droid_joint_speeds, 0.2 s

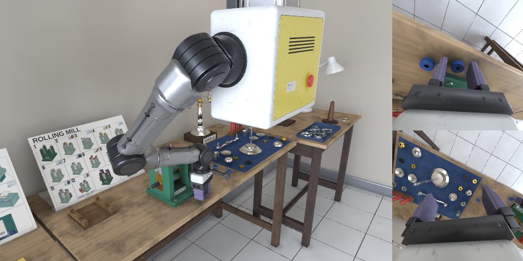R joints -42 121 12 125 96 -71 12, 326 -422 320, -31 -21 -93, -57 82 0, 94. L joints 44 14 -105 99 40 -77 113, 267 -17 22, 0 0 -100, -26 97 0, 43. Torso joints 488. Base. Camera -376 710 625, 64 -70 -32, -74 -67 -2

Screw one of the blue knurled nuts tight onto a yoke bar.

[0.00, 0.00, 0.00, 0.00, 0.00, 0.00, 0.00, 0.00, -0.02, -0.01, 0.00, -0.02, -0.01, 0.01, 0.00, 0.55, 0.000, 0.000, 0.000, 0.00]
